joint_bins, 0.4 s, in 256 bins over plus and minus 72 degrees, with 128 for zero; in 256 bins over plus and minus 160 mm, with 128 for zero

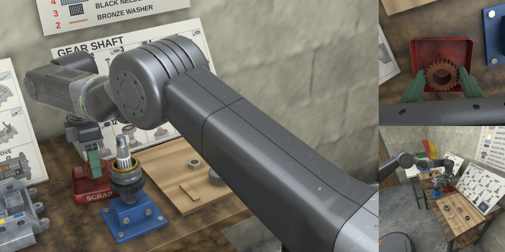R joints -13 81 17 0 82 -66, 824 106 64, 0 0 -100, -98 19 0, 53. Torso joints 512. Camera 4 316 614, 76 -42 -50, -52 -85 -6

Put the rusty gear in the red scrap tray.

128 132 128 128 123 128 100 128
